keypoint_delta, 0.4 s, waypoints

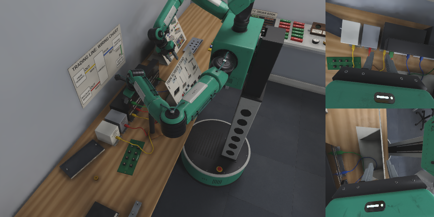R 62 897 1220, 51 86 6, 83 -48 -28, 40. L -204 963 930, -33 93 15, 41 0 91, 35. Base. Camera 1192, 0 75 66, 100 1 0

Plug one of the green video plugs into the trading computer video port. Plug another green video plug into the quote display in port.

R543555498509497497505495489 L500500500
